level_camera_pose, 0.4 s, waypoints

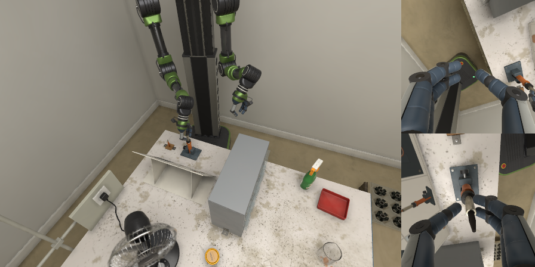R -178 959 841, 3 100 6, 45 -7 89, 19, tips 0 -19 145, 12 16 147, -12 17 146. L 140 834 888, 0 100 0, -83 0 -56, 23, tips 0 20 145, 12 -19 146, -12 -19 146. Base. Camera 1915, -7 74 66, 100 10 0
R455740460503600506545493589019t500500500i500500500m500500500 L535708472500600500417500444023t500500500i500500500m500500500 B500500500

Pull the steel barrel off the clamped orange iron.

R456739460503600507545492589005t500506501i500491500m500492500 Lt500501500
